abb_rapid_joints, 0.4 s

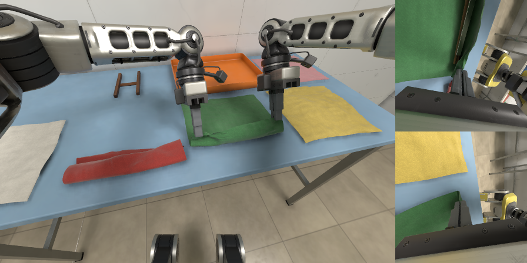R joints 105 27 -120 68 -55 109 -67, 436 -223 51, -58 -13 -80, -78 -17 60, 2. L joints 96 12 -103 74 -46 92 -19, 380 -1 46, -58 -12 -81, -79 -17 59, 2. Torso joints 254. Base. Head 0 49. Camera 118 0 344, 66 0 -75, 0 -100 0
T_ROB_R: MoveAbsJ [104.7,26.7,-119.5,67.8,-54.8,108.7,-67.0], vmax, fine, tool0;
T_ROB_R: g_MoveTo 1.9;
T_ROB_L: MoveAbsJ [96.4,11.8,-102.6,74.1,-46.4,92.5,-18.9], vmax, fine, tool0;
T_ROB_L: g_MoveTo 2.0;
Set_torso [254.0];
Set_base [0.0,0.0,0.0];
Set_head [0.0,48.7];

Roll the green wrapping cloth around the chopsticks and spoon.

T_ROB_R: MoveAbsJ [99.7,20.5,-120.3,55.7,-54.7,113.9,-72.1], vmax, fine, tool0;
T_ROB_R: g_MoveTo 3.0;
T_ROB_L: MoveAbsJ [93.0,9.5,-102.5,65.3,-44.3,97.5,-23.5], vmax, fine, tool0;
T_ROB_L: g_MoveTo 3.0;
Set_head [-0.1,48.7];
